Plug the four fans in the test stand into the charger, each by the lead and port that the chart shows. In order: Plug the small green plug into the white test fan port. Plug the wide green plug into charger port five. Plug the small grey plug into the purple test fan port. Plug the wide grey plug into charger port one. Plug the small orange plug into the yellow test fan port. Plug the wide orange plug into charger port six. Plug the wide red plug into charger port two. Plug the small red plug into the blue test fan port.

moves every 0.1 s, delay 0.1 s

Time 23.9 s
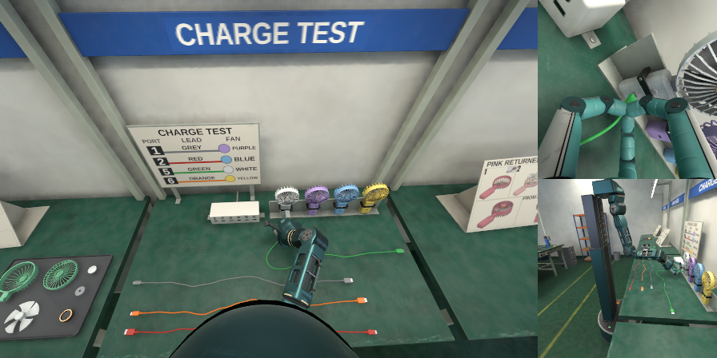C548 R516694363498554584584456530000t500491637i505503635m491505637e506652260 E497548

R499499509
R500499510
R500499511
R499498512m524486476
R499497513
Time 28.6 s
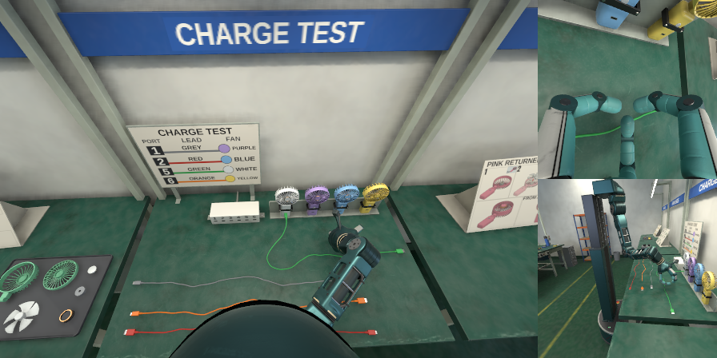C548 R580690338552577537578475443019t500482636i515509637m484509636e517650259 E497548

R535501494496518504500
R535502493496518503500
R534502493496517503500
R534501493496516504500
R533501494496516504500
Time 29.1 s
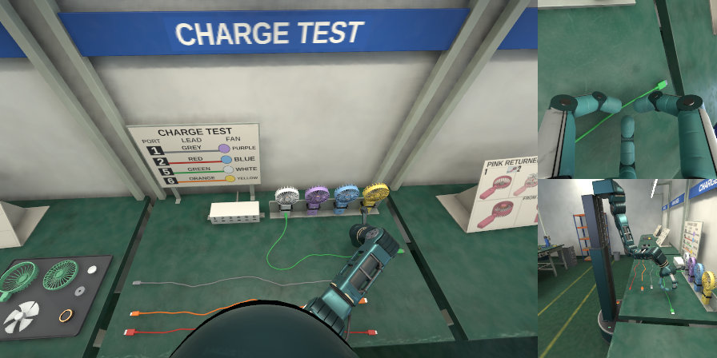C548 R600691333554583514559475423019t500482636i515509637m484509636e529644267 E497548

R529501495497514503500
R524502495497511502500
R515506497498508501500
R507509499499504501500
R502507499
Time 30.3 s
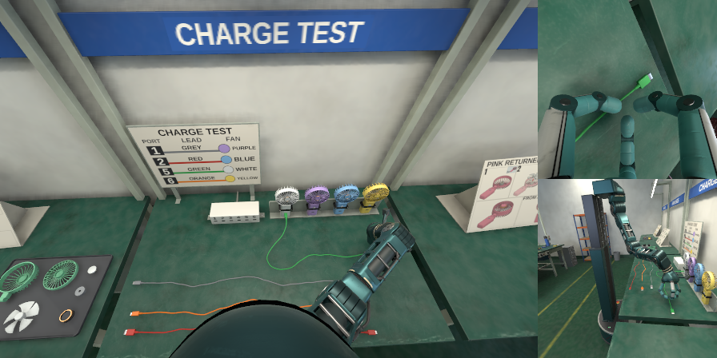C548 R609695331552585502547474416019t500482636i515509637m484509636e538637273 E497548

R523506501
R521508501
R517508501
R513508500
R507508500
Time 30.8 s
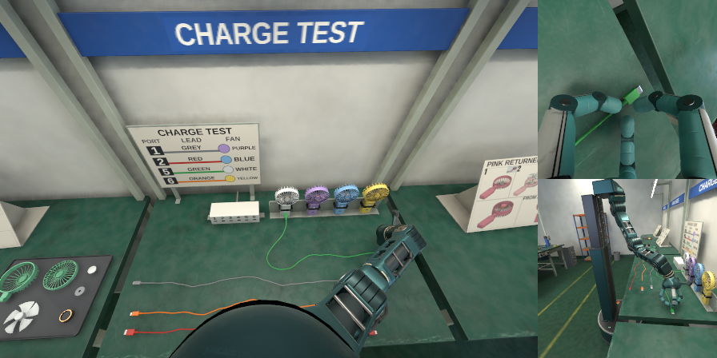C548 R620699332552585502546474415019t500482636i515509637m484509636e548627277 E497548

R502507500
R500506500
R499505500500501500500t500503500i497499500m502499500
R498503500t500505500i496497500m504498500
R497503500
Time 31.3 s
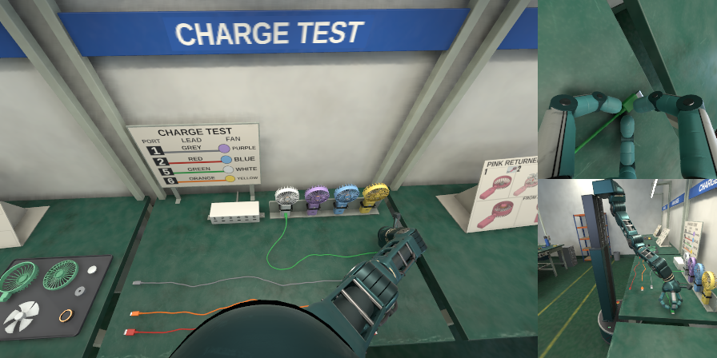C548 R621702332552585502546474415015t500485636i513508637m486508636e550625278 E497548

Rt500504500i495497500m504498500
Rt500504500i495497500m504498500
Rt500504500m504498500
Rt500504500i495497499m504498500
Rt500500499i499499499m501499499
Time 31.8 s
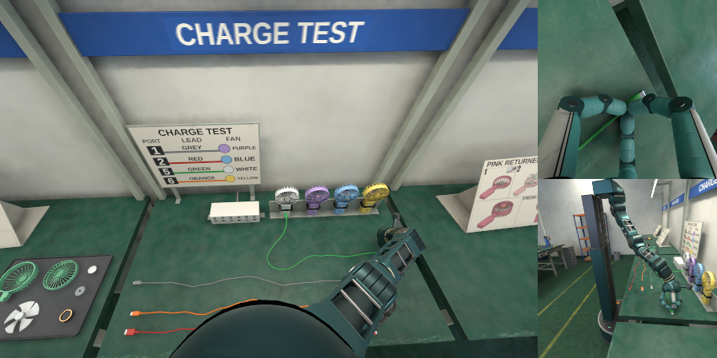C548 R621702332552585502546474415004t500490637i508504637m489506637e550625278 E497548

Rt500504496i494497495m506496494
Rt500509493i489494491m512493490
Rt500512491i486492488m515491487
R499500500
R498498500501499500500
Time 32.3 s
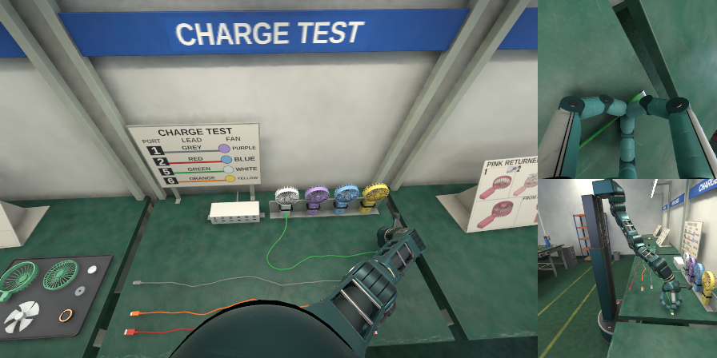C548 R621702332552585502546474415001t500490636i505503634m491505636e549626278 E497548

R496492500501493500500t500510493i489493491m513492489
R492485500500486500500t500509494i491495493m511494491
R487482500500483500500i490494493
R485483499500483500500t500510493i489494491m513493489
R490490499500489500500t500511492i487493490m514492488
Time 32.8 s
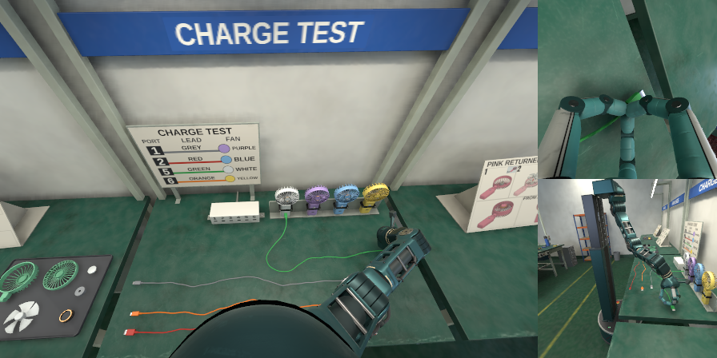C548 R615695332550585515564474428001t500490636i505503635m491505637e545633273 E497548

R496496500t500512491i487492489m515491487
Rt500511493i488493491m513492489
Rt500509494i491495493m511494491
hold
R500500500i490494492
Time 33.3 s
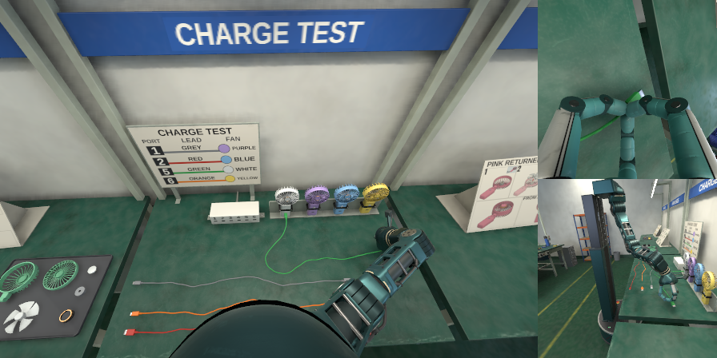C548 R614694332550585516567475430000t500490637i505503635m491505637e544633272 E497548

R500498500t500510493m512493490
R498488501500499500500
R493479501500497500500i489494491
R477481502501493499500
R460489504502489498500t500511492i488493490m513492488
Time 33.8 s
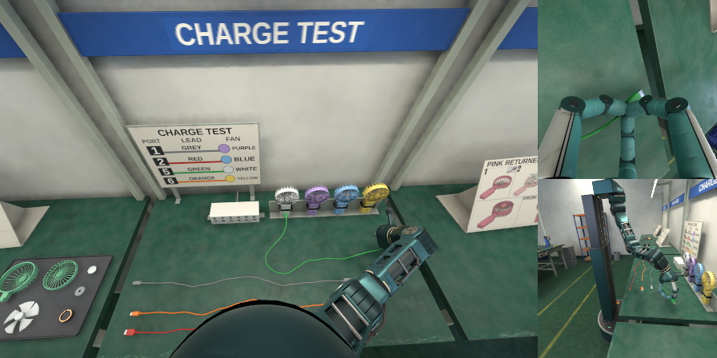C548 R612688332549585518569475432000t500490637i505503635m491505637e540636271 E497548

R450497505502486498500t500512491i487492489m515491487
R447499505502485498500t500513490i486492487m516491485
R447500505502485499500t500514489i485491486m517490484
R448501506502485499500
R449501506503485498500
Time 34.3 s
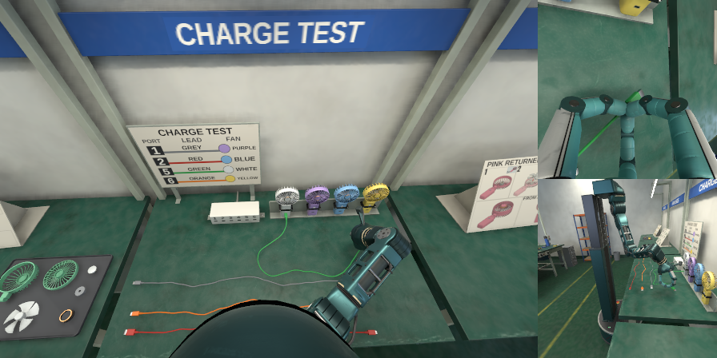C548 R582686336545582536585474453000t500490637i505503635m491505637e524647263 E497548

R448500505503485498500
R448500506502485499500
R448500506502485499500t500513491i486492488m516491486
R449500506503485499500t500514489i485491486m517490484
R449500505503485499500t500513491i486492488m516491486
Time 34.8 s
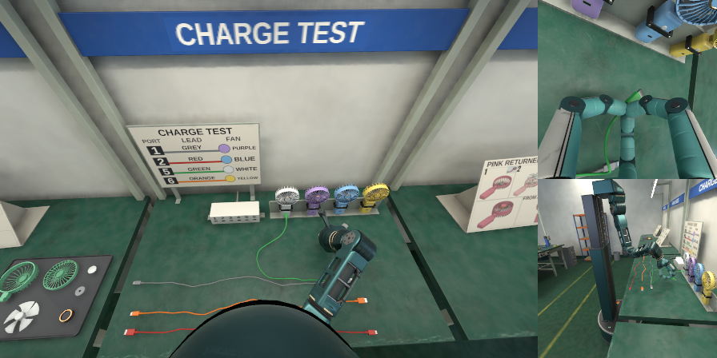C548 R554686340535578551593473477000t500491637i505503636m491505637e511652256 E497548

R448500505502484498500t500512491i487493489m514492487
R448500506502484498500t500511492i489494491m513493489
R449500506503485499500
R449500506503485499500i488493490m514492488
R449500505502485499500i489494491m513493489
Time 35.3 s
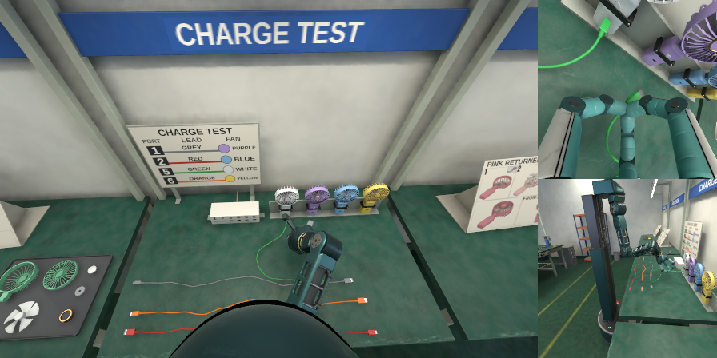C548 R528686343523575562595470500000t500491637i505503636m491505637e503654250 E497548

R449500506502485499500i488493490m514492488
R449500506503485499500i489494491m513493489
R449499506503484498500i488493490m514492488
R449499506502484498500t500513490i487492488m515491486
R448500506502485499500t500514490i485491487m517490485
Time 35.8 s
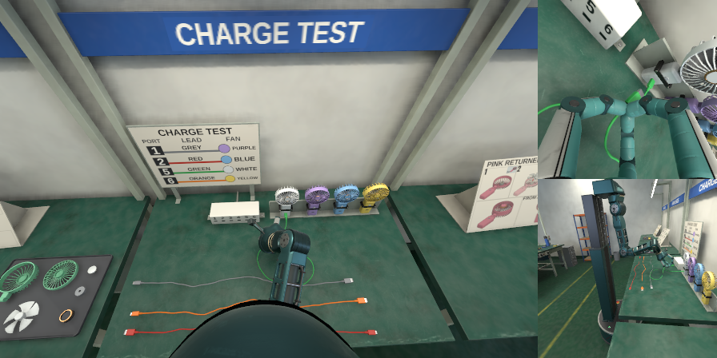C548 R500686346507572569590466526000t500491637i505503636m491505637e499654248 E497548

R450501506503485499500t500514489i485491486m517490484
R454504507503486499500
R469514508501490500500
R484524508500495500500
R494525507
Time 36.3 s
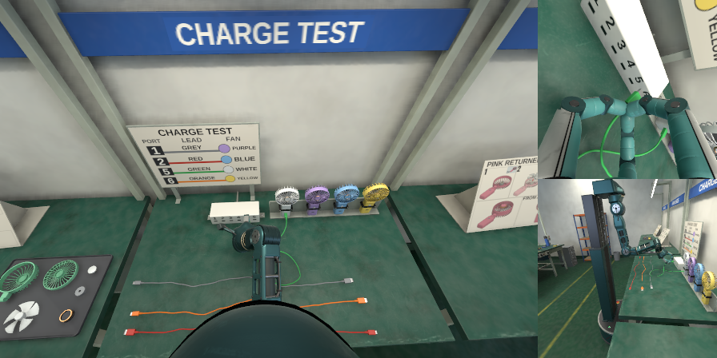C548 R477691351493570572582463544000t500491637i505503636m491505638e497654252 E497548

R499520505
R501510503
Rt500511492i488493490m514492488
R500500500m513492488
Ri489493490
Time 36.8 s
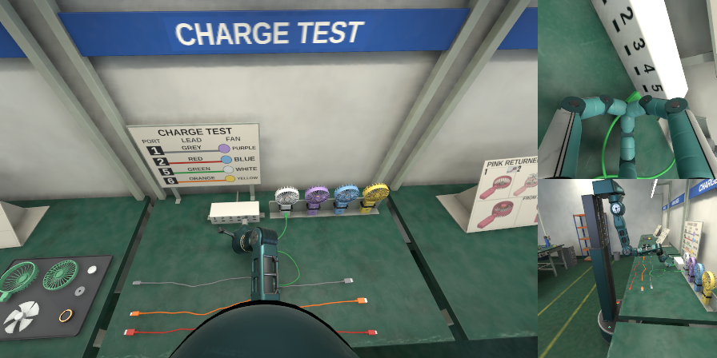C548 R477697352493569572582463544000t500491637i505503636m491505638e497654253 E497548

hold
R500501503500502498500
R499502507501505496500
R499501507501504497500
R499500505
R500499504
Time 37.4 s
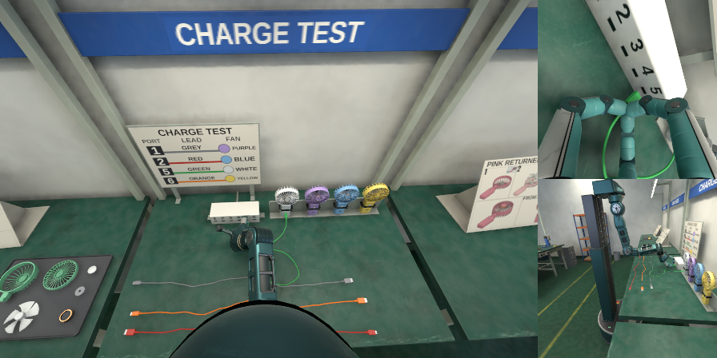C548 R477697355499569572582459540000t500491637i505503636m491505638e497654254 E497548

R500498503
R500496502
R500496503t500512491i487493489m515492487
R500497503t500513490i486492487m516491485
Rt500515489i484491486m518490484
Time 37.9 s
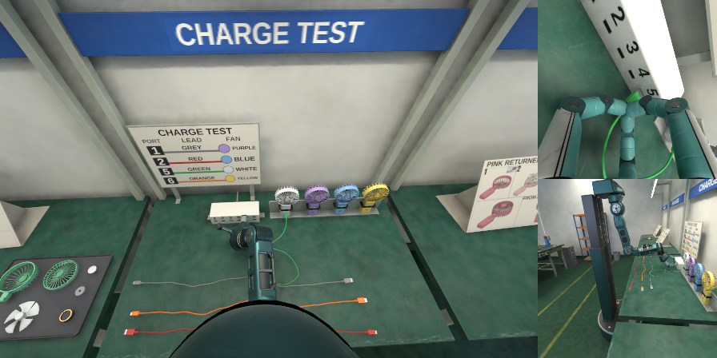C548 R476696356499569572582460540000t500491637i505503636m491505637e496653255 E497548

hold
Ri484491485
Rt500517487i482490482m520488480
R500500503t500519484i479488478m523487476
R499500504i479488477
R499499505m523486475
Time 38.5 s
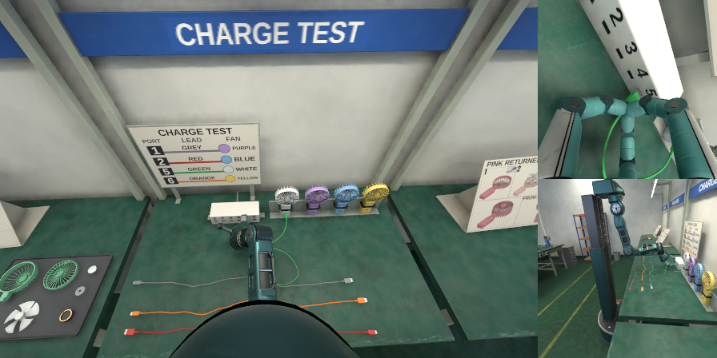C548 R476696356499569572582460540000t500491637i505503636m491505637e496653256 E497548

R500499506
R500499507
R500499508
R499499509
R499499510
